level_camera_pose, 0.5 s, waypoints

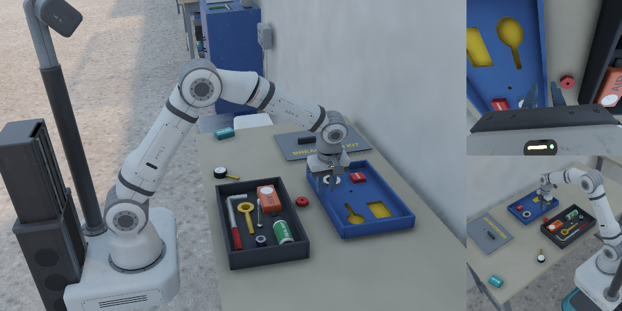R 221 743 1076, -2 98 17, -98 1 -18, 26. Base. Camera 813, -3 49 87, 100 7 0
R555686519498598517402501482026 B500500500

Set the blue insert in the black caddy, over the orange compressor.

R555694520497598517401500484026
